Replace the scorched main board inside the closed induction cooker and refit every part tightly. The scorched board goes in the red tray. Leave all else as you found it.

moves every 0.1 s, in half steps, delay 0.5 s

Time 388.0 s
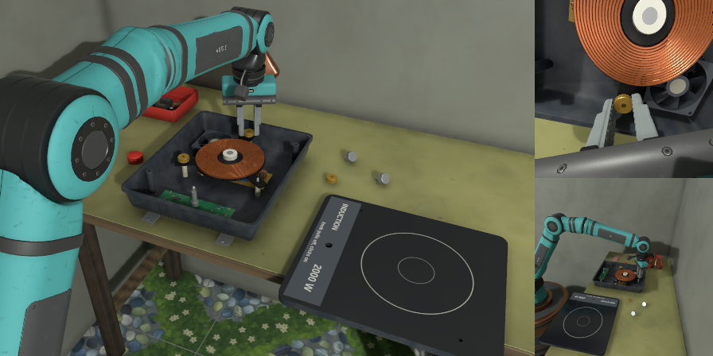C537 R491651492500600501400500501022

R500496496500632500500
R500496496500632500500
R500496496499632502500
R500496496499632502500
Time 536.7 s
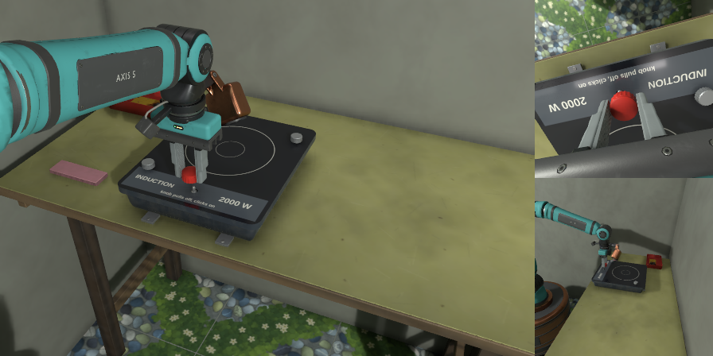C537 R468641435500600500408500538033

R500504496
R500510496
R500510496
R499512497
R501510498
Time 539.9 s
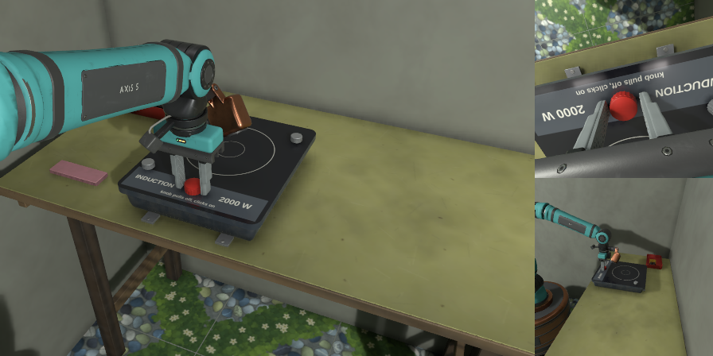C537 R468645434500600500407500538041

R499498497500500500460
hold
hold
hold
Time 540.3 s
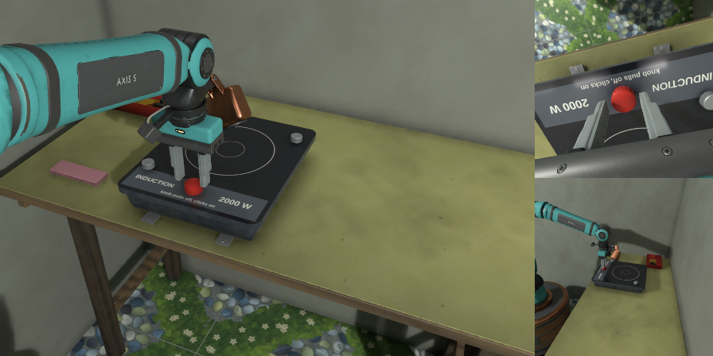C537 R468641434500600500407500538041

hold
R501502498
R501508498
R501514498
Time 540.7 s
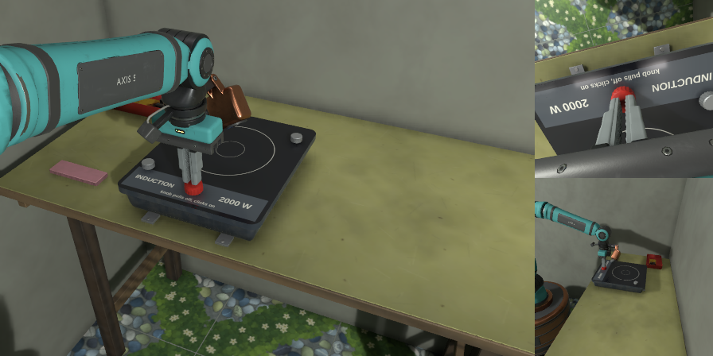C537 R468641434500600500407500538000

R499516497
R499520497
R499524497
R501530498
R501532498
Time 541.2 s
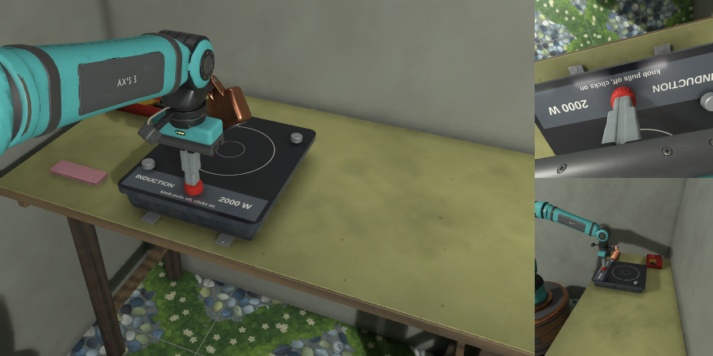C537 R468642434500600500407500538000

R501534498
R501536498
hold
hold
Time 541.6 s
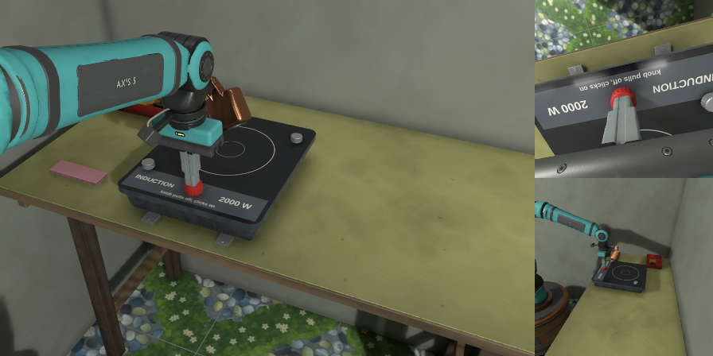C537 R468643434500600500407500538000

R501522498
R501508498
R501498498
R501492498
R501490498
R499490497501500498540
R498492495501500498540
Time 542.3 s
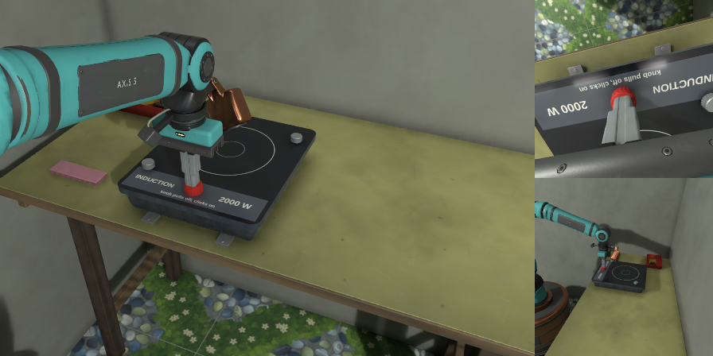C537 R468643434500600500407500538000

R499496497500500500540
R499498497502500501520
R501498498
hold
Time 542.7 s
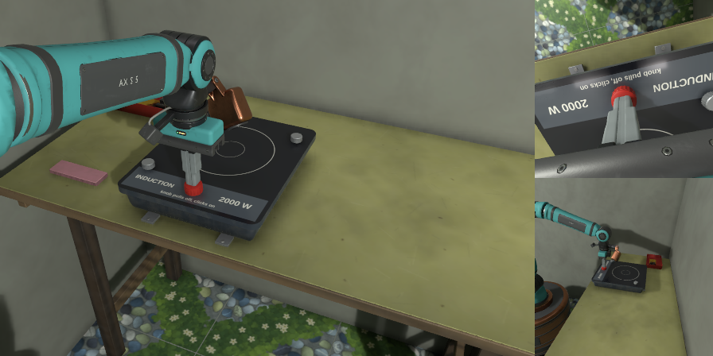C537 R468642434500600500407500538000

R499498497
R499508497
R499520497
R501524498
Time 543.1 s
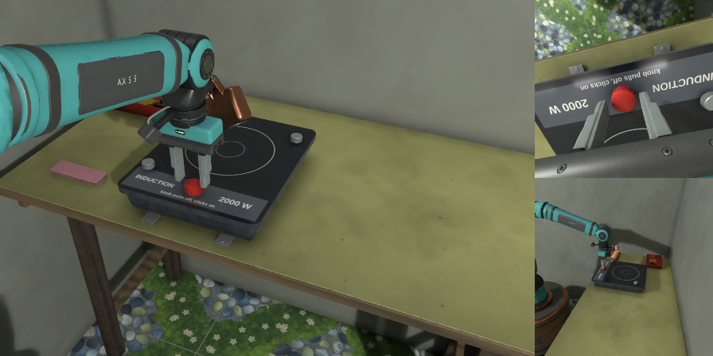C537 R468642434500600500407500538041

R501520498
R501510498
hold
hold
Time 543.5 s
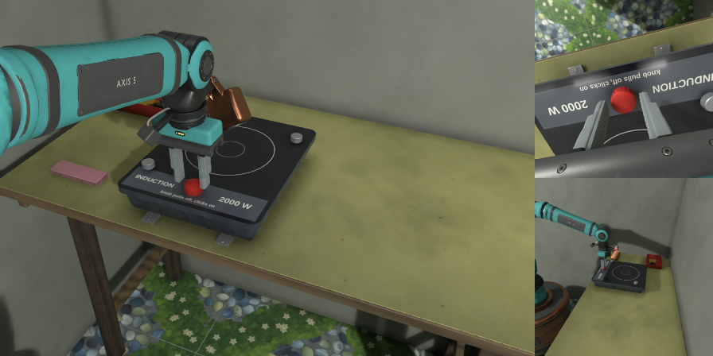C537 R468643434500600500407500538041

R499498497500500500460
hold
hold
hold
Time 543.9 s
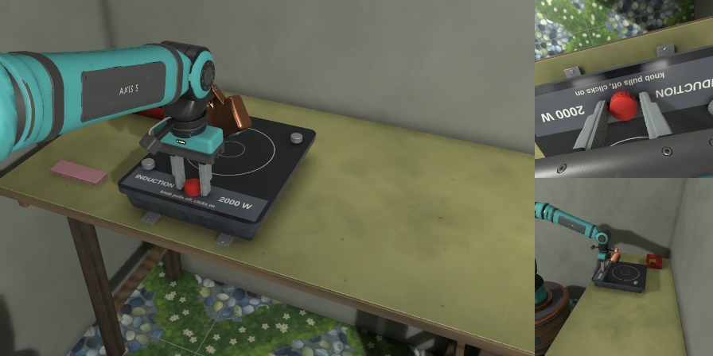C537 R468646434500600500407500538041

R499496497
R499494497
hold
hold
R499498497
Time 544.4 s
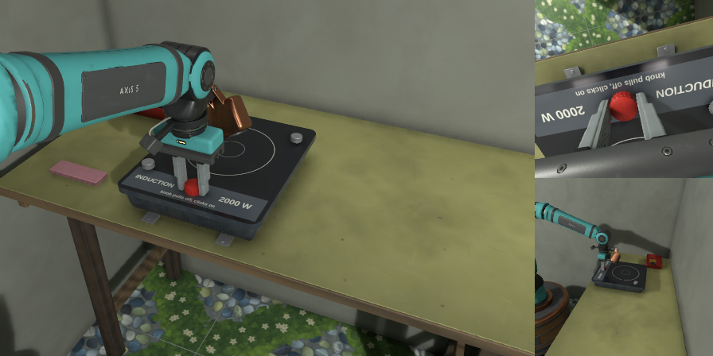C537 R468646434500600500407500538033

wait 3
R499498497500500500517
hold
hold
R501496498
R501490498
R500474496
R499454493
R496436488
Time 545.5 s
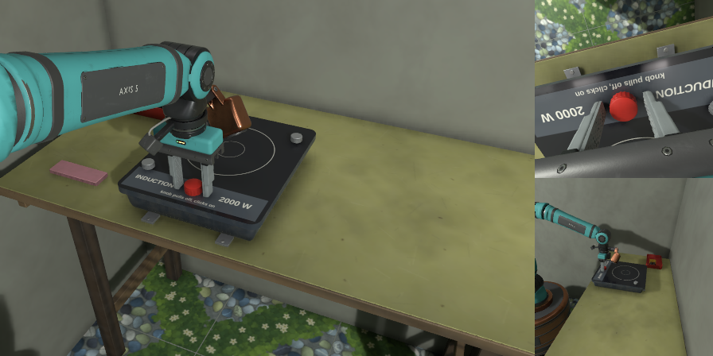C537 R468646434500600500407500538050

R493422480
R486414464
R480412449
R474420436
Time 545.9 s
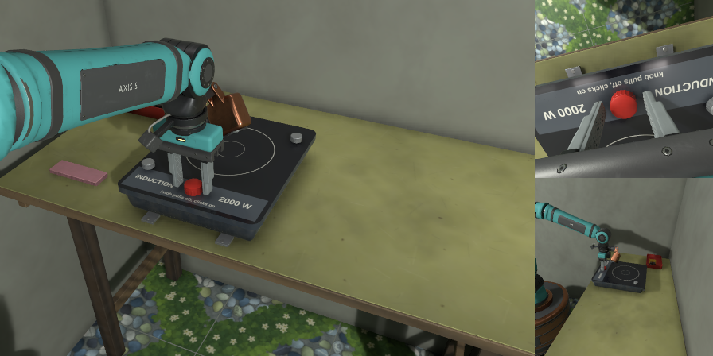C537 R468643434500600500407500538050

R474434431
R477452439
R483468452
R489484474
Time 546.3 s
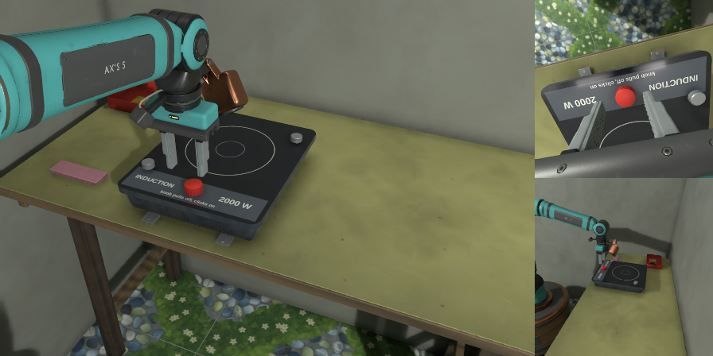C537 R466631430500600500407500538050

hold
R499496497
hold
hold
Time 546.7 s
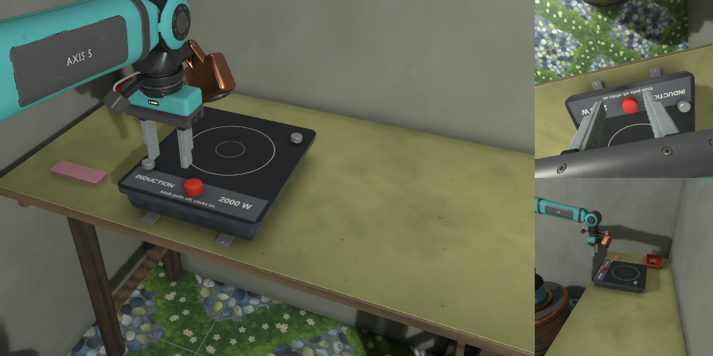C537 R462620419500600501407500538050

hold
R499498497
hold
hold
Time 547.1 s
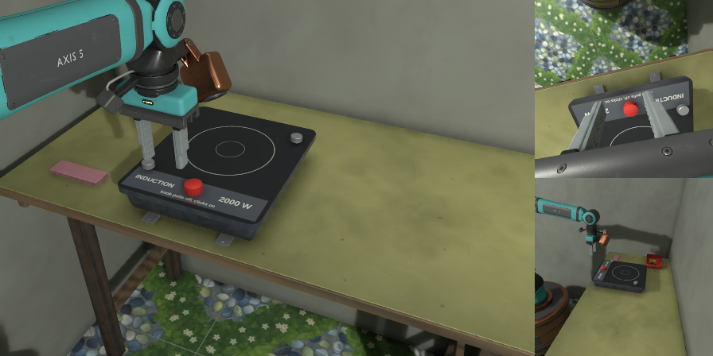C537 R461619417500600500407500538050

hold
hold
hold
hold
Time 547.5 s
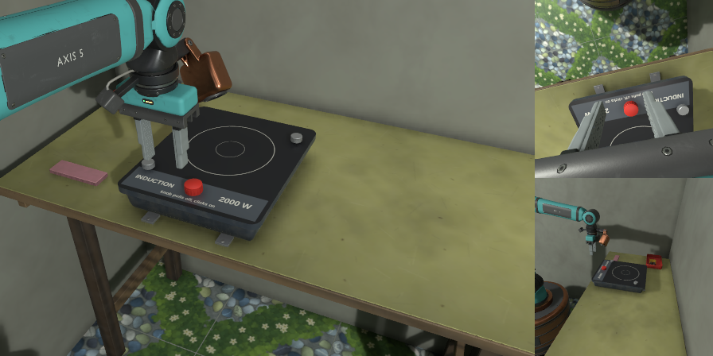C537 R461619417500600500407500538050

hold
hold
hold
hold
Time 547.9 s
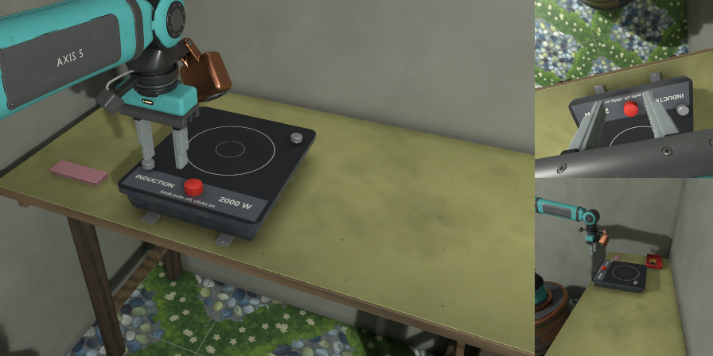C537 R461619417500600500407500538050

done
